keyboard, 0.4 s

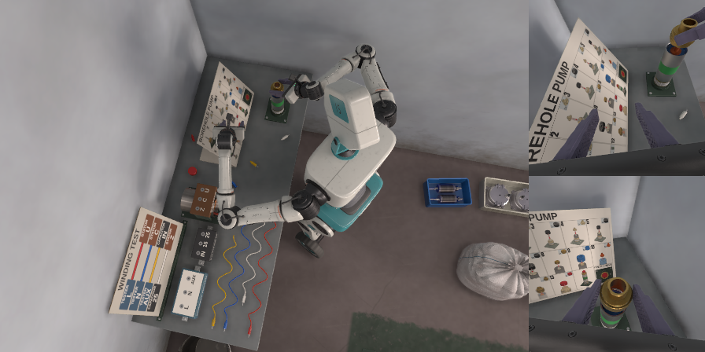R -16 1663 907, -59 67 45, 60 0 80, 59. L -212 1679 738, 3 78 63, 100 0 -4, 70. Base. Camera 1912, -4 96 28, 100 4 0

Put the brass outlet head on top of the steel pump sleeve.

R> d1 f11 i1 x5
